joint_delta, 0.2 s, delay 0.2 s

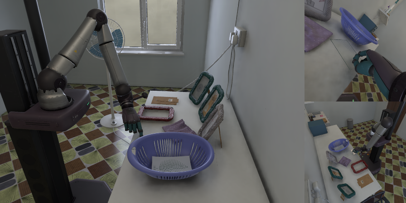R joints -62 52 -26 124 124 -36 -21, 396 48 11, 12 -23 -96, 44 -86 26, 0, tips 33 78 95, 26 90 126, 5 41 64, -10 38 59, -22 37 54. Torso joints 666. Camera 602 -779 617, -14 88 -45, 99 14 -2

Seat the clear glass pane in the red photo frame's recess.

R655430546439639435363500t500500500i503520495m500500501r500500500l500500500
